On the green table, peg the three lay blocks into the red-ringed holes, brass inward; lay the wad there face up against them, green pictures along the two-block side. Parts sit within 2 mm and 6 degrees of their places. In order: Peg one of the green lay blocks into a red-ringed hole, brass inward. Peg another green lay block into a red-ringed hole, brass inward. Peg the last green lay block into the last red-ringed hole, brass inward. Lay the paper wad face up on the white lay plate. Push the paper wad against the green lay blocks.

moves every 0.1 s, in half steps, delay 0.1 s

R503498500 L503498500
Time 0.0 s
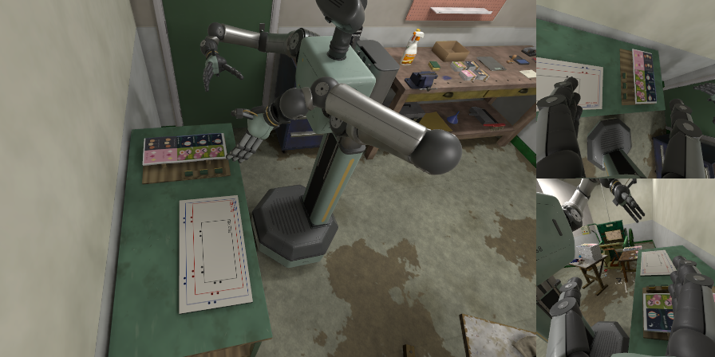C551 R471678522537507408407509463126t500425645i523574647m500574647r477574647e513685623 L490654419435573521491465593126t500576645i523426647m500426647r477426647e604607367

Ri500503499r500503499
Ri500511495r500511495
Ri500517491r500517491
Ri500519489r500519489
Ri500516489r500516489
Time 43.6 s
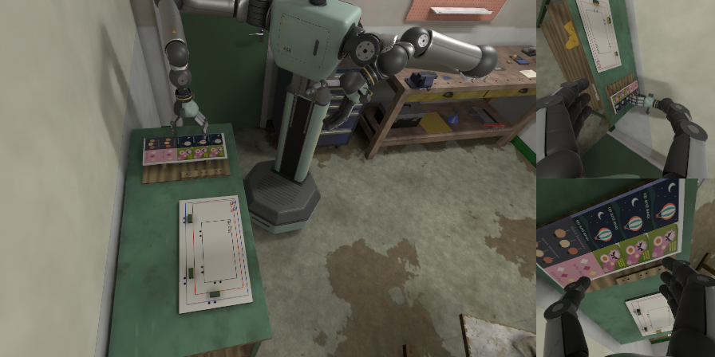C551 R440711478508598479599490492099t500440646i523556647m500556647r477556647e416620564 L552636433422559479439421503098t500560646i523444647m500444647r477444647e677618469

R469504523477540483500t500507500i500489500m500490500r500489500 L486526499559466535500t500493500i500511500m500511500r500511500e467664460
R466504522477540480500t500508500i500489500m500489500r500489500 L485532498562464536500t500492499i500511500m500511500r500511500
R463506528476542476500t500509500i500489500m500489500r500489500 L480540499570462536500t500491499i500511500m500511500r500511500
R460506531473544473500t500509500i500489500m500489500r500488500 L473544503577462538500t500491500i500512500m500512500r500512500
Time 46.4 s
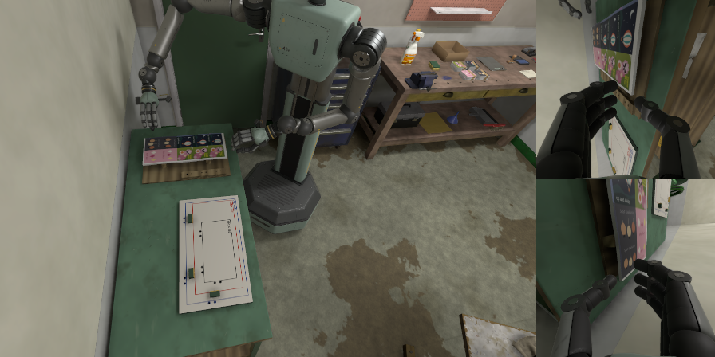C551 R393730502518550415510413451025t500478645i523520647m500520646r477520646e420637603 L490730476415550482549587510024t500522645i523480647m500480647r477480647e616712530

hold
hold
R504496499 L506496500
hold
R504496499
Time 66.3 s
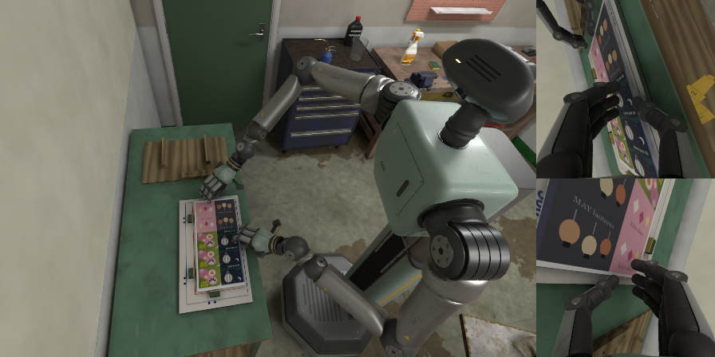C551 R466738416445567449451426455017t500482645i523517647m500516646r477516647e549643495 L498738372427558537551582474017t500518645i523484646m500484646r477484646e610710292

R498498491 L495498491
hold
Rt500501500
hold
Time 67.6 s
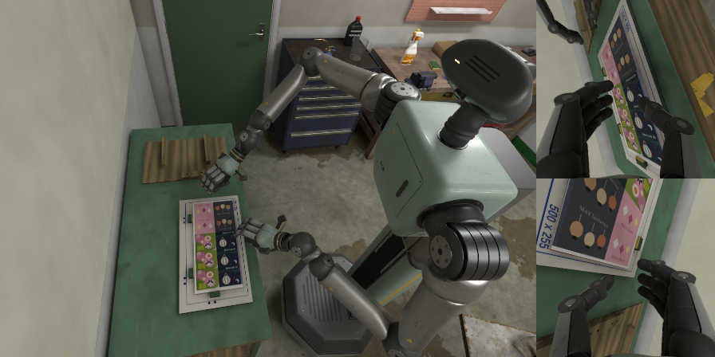C551 R471724420445567449451425455041t500470645i523529647m500529646r477529647e557634504 L504725370427557537551582474042t500530645i523471646m500471646r477470646e613709288

R519454512e522476518 L525454474
R514468509e516488512 L518468481
R508486503 L510484491
R503494500
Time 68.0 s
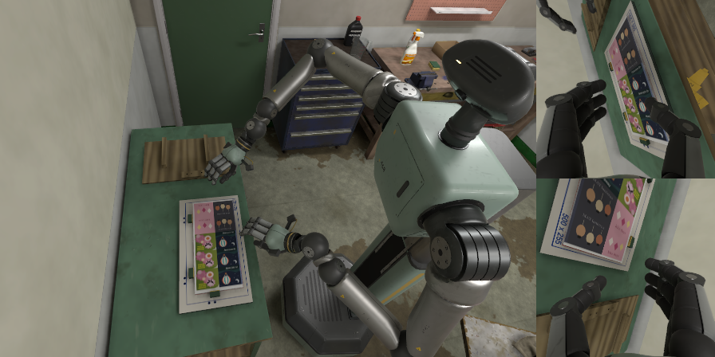C551 R475716423445567449451425455057t500462645i523536647m500536646r477537647e561631508 L509716365427557537551582474057t500538645i523464646m500464646r477464646e615708285

L501498499
hold
L501498499
hold
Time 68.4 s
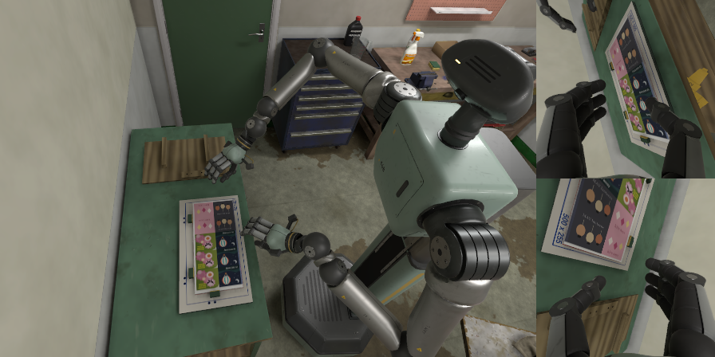C551 R475716423446567449451426455057t500462645i523536647m500536646r477537647e561631508 L509716365427557537551582474057t500538645i523464646m500464646r477463646e615708285

hold
hold
hold
hold
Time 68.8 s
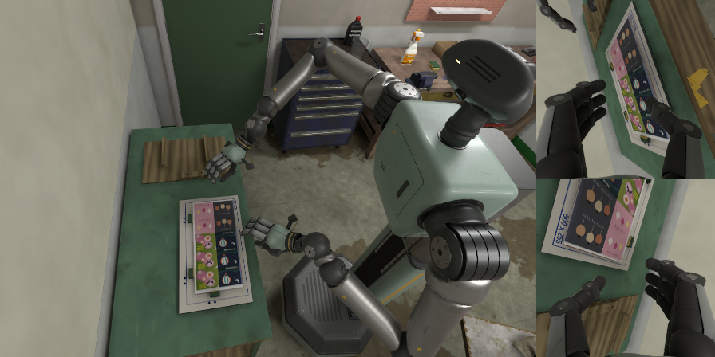C551 R475716423446567449451426455057t500462645i523536647m500536646r477537647e561631508 L509716365427557537551582474057t500538645i523464646m500464646r477463646e615708285

hold
hold
hold
hold
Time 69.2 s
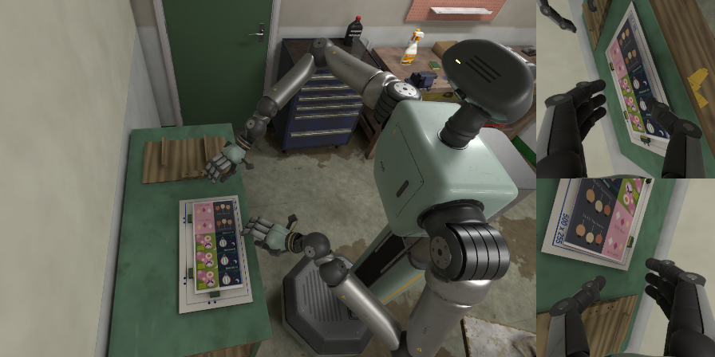C551 R475716423446567449451426455057t500462645i523536647m500536646r477537647e561631508 L509716365427557537551582474057t500538645i523464646m500464646r477463646e615708285

done
